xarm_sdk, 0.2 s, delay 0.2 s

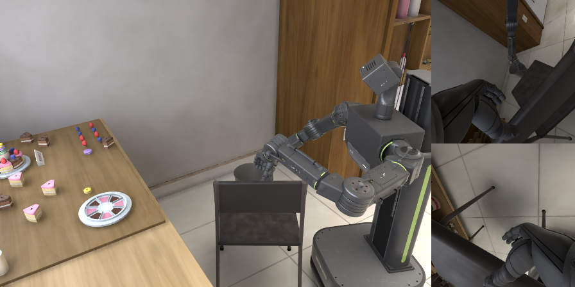R 436 -379 443, 50 87 0, 0 0 -100, 72, tips 13 -3 105, 17 82 105, 3 82 106, -10 82 102, -23 81 89. L 533 46 840, 28 -5 -96, 18 98 0, 50, tips 13 -8 105, 18 -70 105, 3 -71 105, -10 -70 102, -23 -73 92. Base. Camera 823 1180 1642, -8 -86 -50, -99 13 -5
right.set_servo_cartesian([436.0, -378.6, 443.4, -89.9, -0.1, -30.0])
right.set_gripper_position(760)
right.move_thumb(13.0, -3.0, 104.8)
right.move_index(17.5, 81.5, 105.4)
right.move_middle(3.4, 81.8, 105.7)
right.move_ring(-10.4, 81.8, 102.1)
right.move_little(-23.0, 81.1, 89.3)
left.set_servo_cartesian([533.2, 45.9, 839.9, 179.9, 16.5, 169.6])
left.set_gripper_position(529)
left.move_thumb(12.6, -7.7, 104.6)
left.move_index(17.7, -70.3, 104.9)
left.move_middle(3.1, -70.6, 104.9)
left.move_ring(-10.3, -70.5, 102.5)
left.move_little(-23.1, -72.7, 92.1)
base.move(0.0, 0.0, 0.0)

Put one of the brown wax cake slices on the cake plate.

right.set_servo_cartesian([435.7, -378.1, 438.5, -89.9, 0.0, -30.0])
right.set_gripper_position(755)
right.move_thumb(13.1, -2.9, 104.8)
right.move_index(17.4, 81.7, 105.3)
right.move_middle(3.5, 82.0, 105.7)
right.move_ring(-10.3, 81.8, 102.0)
right.move_little(-23.2, 82.1, 89.4)
left.set_servo_cartesian([532.8, 45.1, 835.3, 179.9, 16.5, 169.6])
left.set_gripper_position(530)
left.move_thumb(11.9, -7.9, 104.6)
left.move_index(17.6, -70.5, 104.9)
left.move_middle(3.2, -70.8, 105.0)
left.move_ring(-10.3, -70.6, 102.5)
base.move(0.1, 0.2, 0.0)
